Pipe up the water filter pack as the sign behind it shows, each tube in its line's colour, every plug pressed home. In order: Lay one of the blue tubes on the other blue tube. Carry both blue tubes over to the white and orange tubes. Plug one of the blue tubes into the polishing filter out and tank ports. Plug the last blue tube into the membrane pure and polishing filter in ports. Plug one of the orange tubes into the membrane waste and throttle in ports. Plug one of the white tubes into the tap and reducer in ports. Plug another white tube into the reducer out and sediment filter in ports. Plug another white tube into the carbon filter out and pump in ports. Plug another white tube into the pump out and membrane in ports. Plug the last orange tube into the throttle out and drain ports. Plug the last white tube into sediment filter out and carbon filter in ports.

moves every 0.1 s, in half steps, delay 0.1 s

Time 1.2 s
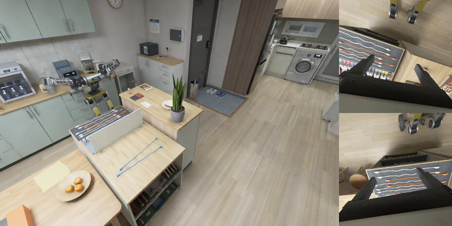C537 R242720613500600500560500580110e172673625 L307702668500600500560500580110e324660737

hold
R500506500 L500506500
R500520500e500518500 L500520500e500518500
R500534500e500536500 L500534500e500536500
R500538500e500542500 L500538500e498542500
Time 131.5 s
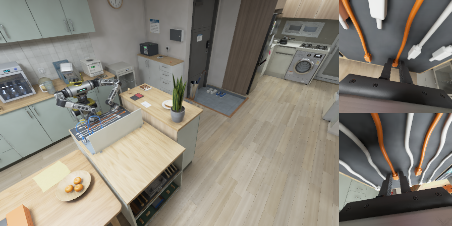C537 R262786567461582458573500432018e232699561 L338786649539582542427500568015e333707688

R500502500500500500500
hold
R500498500500500498500 L500498500498498500500
R501480502503506488500 L502480500489494502500
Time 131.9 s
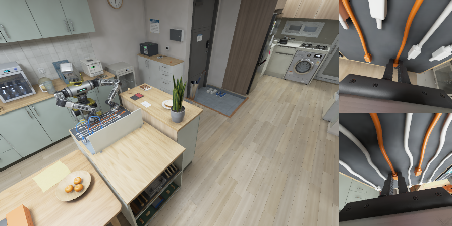C537 R262786567461582459573500432012e232699561 L338785649539582542426500567012e333707688

R503458503505512479500 L504458501478490505500
R505448503509516473500 L504450501471486507500
R506452501509516469500 L506452501469484507500
R506458499510518467500 L506458499468482507500
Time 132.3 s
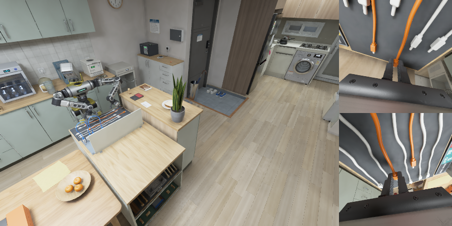C537 R263776568474591466564490424012e221692556 L339776650531591528420509559012e334702701

R509464498510518467500 L507464498468482507500
R512472495510518467500 L508472492468482507500
R514478493508518467500 L509478488468482507500
R516482492508518467500 L510482484466484506500
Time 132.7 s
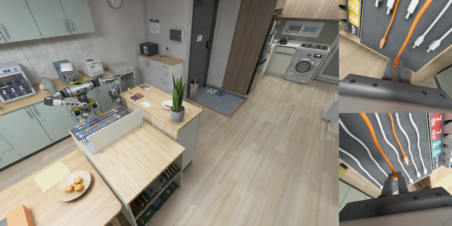C537 R265769567494597475550481415012e209689551 L341769648524597509412518544012e333701714

R519484490510518467500 L511484482466484506500
R519486488510518467500 L510486478468482507500
R522486487510518467500 L509486473468482507500
R524486485510518467500 L509486469468484507500
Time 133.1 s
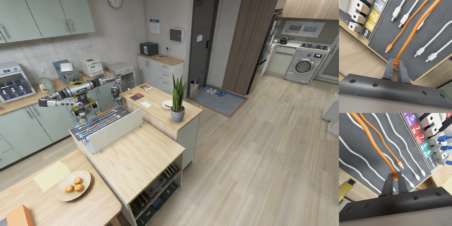C537 R270766564515597481532477408012e198691548 L343766643519597487406522527012e332703722

R524488485509518469500 L508488467465484508500e493504521
R525488483508518469500 L507490463465482508500
R527488484508518467500 L506488460468482507500
R529490482510518465500 L504488458468484507500
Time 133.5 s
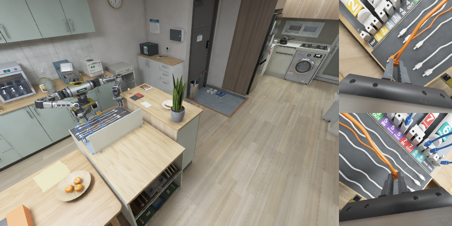C537 R275763561535592484514478403012e190694546 L344763635517592466403521509012e331705726

R529492482510518467500e470514495 L503490455466484506500
R529492482508518467500 L501492453466482506500
R529492482508518467500 L500492451468482507500
R529494482510518467500 L497494446468484507500
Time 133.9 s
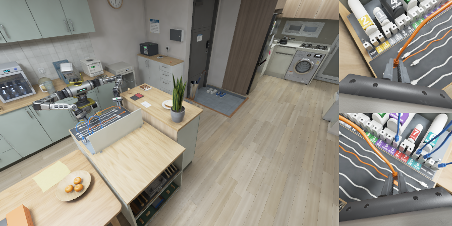C537 R281761557555582483495483402012e184698545 L344761625518582446402516492012e331707726

R529494482510518467500 L496494441466484506500
R531494483508518467500 L492496438466482506500
R531496483508518467500 L486496437466482506500
R531498483508518467500 L480496429468484507500
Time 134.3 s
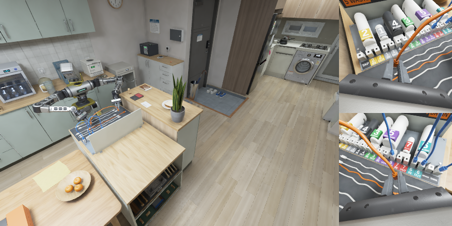C537 R288760553571568480479493402012e182705545 L343760612523567430403508476012e332712722

R530498485508516469500 L474498422469484507500
R530500489505510481500 L463500413480490505500e512528425
R529502493 L452502408e510518408
R526504494 L446502407e504516398
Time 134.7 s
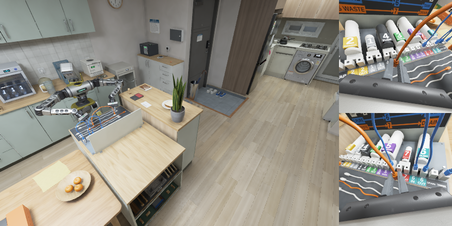C537 R294760550578557476471500404012e184711544 L334760593525557422405500469012e334718706

R524506495500500500500 L444506408e496520398
R522508495 L444506410e488520398
R524508495 L446508409e480512396
R526510494 L450510408e472512396
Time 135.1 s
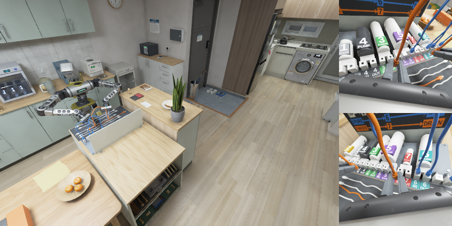C537 R300762549578557476471500404012e189712544 L322762573526558422405500469012e332722683

R532514487 L460514408e465516405
R544524470 L497524419e467514424
R551530459 L530528435e475510451
R536522472 L531520464498500500500e487504476
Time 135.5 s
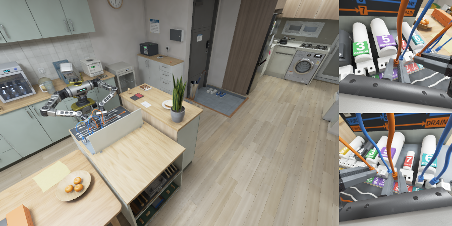C537 R309767543578557476471500404012e198714545 L320766555526558422405500468012e325724667

Le496500491
hold
hold
L504500501
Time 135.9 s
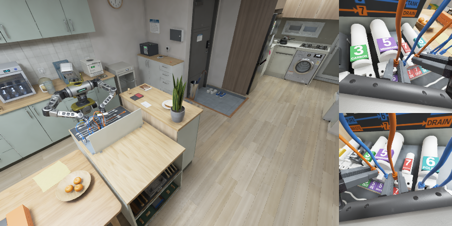C537 R310768542578557476471500404012e199714545 L322767554526557422405500468012e324724666

L502500500
hold
hold
hold
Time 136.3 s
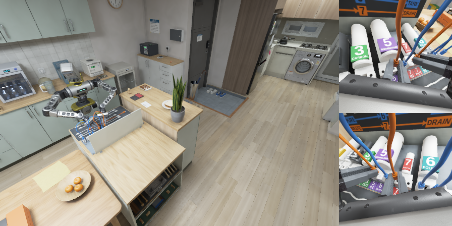C537 R310768542578557476471500404012e199714545 L322767554526557422405500468012e324724666

hold
R500506500 L498508501502500500500
R500512500 L498516501
R500516500 L498518501
R500514500 L500516500
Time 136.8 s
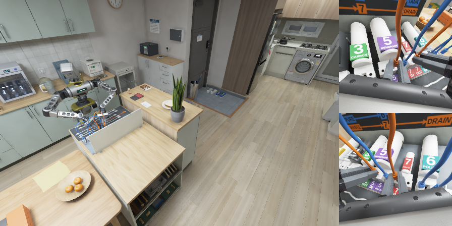C537 R310770542578557476471500404012e199716545 L322769554526558422405500468012e324726666

R500516500 L500516500
R500520500e506506501 L500520500
R500532498501500502500 L500532500504500501500
R500544498504500507500 L500542500507500504500
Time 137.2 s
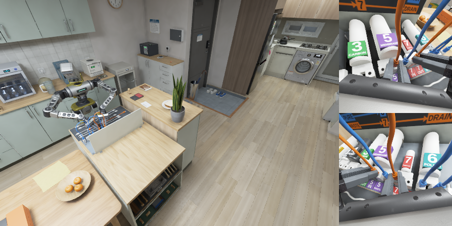C537 R310772542579556476471500404012e200717546 L321772554526557422405500468012e323728666

R500550498504500509500 L500548500509500504500
R500558498505500512500 L500556500511500507500
R500558498 L500550500
R500556498 L500552500
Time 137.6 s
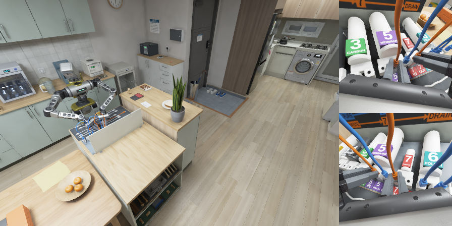C537 R310774542579557477471501404012e201718546 L321774554526557422405500468012e323729665

hold
hold
hold
R500554498 L500556498513500507500
R500558498505500514500 L500558498
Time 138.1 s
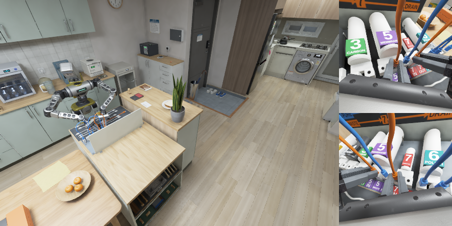C537 R310774542579557477471501404012e200718546 L321774554526557422405500468012e323729665

hold
R500554498 L500556500
R500540498502500509500 L500540500509500504500
R500522498501500504500 L500522500507500504500
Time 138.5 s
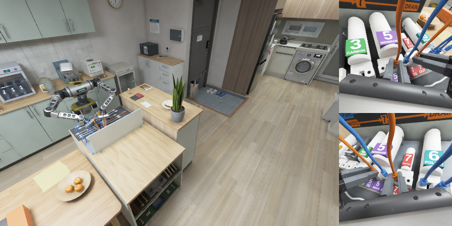C537 R310774542579557477471501404012e200718546 L321774554526557422405500468012e323729666

R500506498499500504500 L500506500505500503500
R500494498500500502500e500488500 L500494500502500500500
R500490498e500488500 L500492500
Re500492500
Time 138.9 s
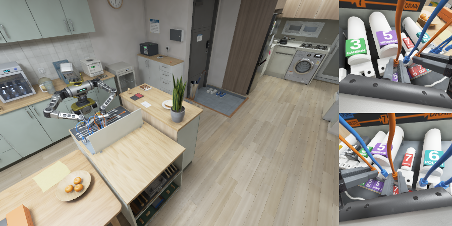C537 R310774542578558477472501404012e200717546 L322774554526558423405500469012e323728666

L500490500
hold
R500490500499502498510 L500490500498500500510
R500490500499502498508 L500492500498500500508
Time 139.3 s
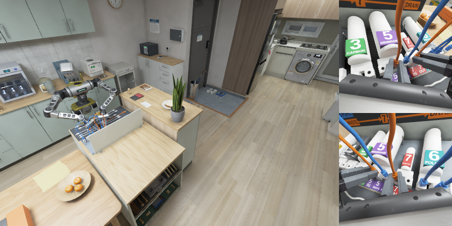C537 R310773542578558477471501404023e200717546 L322772554526558422405500469022e323727666

R498496501498500500500 L499504504
R498506500
R496502501 L499502504
R480486505499498504500 L491486518502502499500
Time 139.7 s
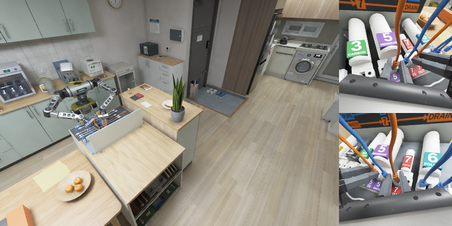C537 R310772542579557476471500404020e199717546 L321772554526558423405500469020e323727666

R465470510498496510500 L488470534509504498500
R460472513496490517500 L486472542519510496500
R460484513493486527500 L488484542528516494500
R458492512492484531500 L491492545531518493500
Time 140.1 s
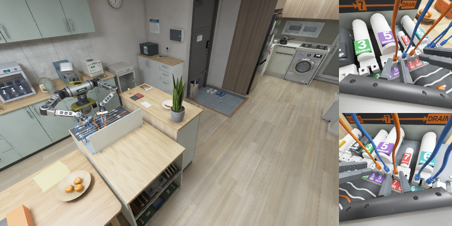C537 R302767544572566479478494403020e195707545 L319767563522567429403507476020e327719670

R454494513492484533500e495440505 L493494554532516493504
R450496513492484533500e492444506 L495494563532516493500
R445496514492482533504 L498496567532518493500
R443498515492482533500e493480504 L503498573532518493500e510460527
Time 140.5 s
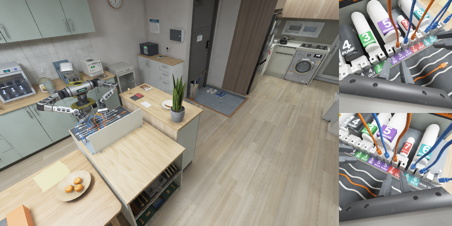C537 R291766548557581483493484401024e193696546 L318765576518581444402516491024e330710675

R441498515492484531500e485472504 L504498577532518493500
R439498512492484531500 L507498580533516492500
R438498510492484531500 L509500582533516492500
R438502510492482533500 L509500582532516493500
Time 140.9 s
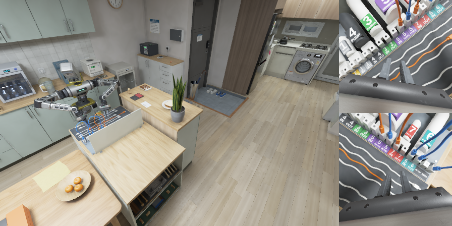C537 R278765550539591484510479403024e189691547 L319765593518591462403522509024e332703682

R440502510492482533500 L511500583532518493500
R442502511492484533500 L513502583532518493500
R442504511492484531500e496502499 L511504581532516493500
R442506511492484531500e498502500 L510506579532516493500
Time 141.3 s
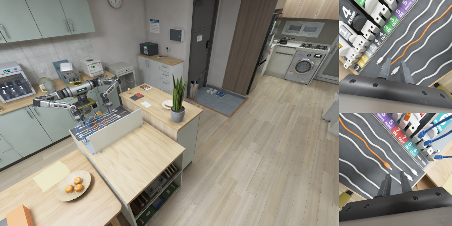C537 R265765553518597482528478406024e188689547 L322765611519597482406523527024e333700689

R444508509491484531500e506496501 L508506576533516492500
R448508512490484533500 L506508576533516492500
R447512514492484533500 L503510571532516493500
R449514516492484533500e518502500 L499514565532516493500
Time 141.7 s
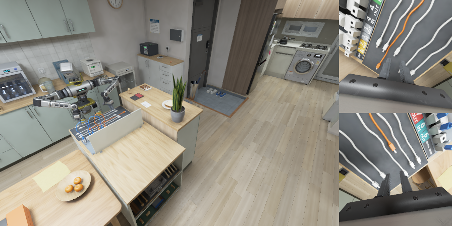C537 R253767556497597477544481412024e190688548 L323767627524597503412520543024e333697692

R452514519492484531500e521512499 L494514560532518493500
R456516522492484531500 L489514555532518493500
R459518525492482531500 L484516548532516493500
R460518527492482533500 L476520541533516492500
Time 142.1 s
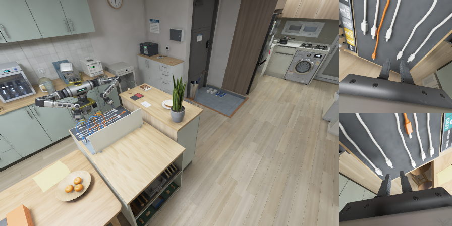C537 R243771560478593470559488420024e196689548 L321770640530593523420512558024e333697690

R462520530490484533500 L471520534533518492500e491502451
R463522532491484531500 L468522531531518493500e488500448
R466520529493484529500 L468520529528516494500e487510450
R479512518495492519500 L481512518519508496500e492510467
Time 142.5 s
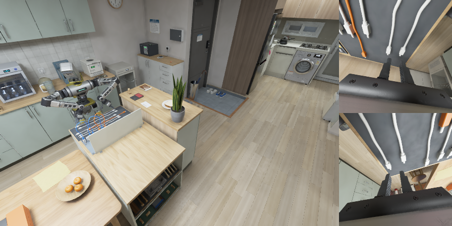C537 R235775567461583460570499429024e209690550 L315775647540583539429502570024e330698679

R494504507499498506500
hold
hold
R502526500500500500494 L498528500498500500496
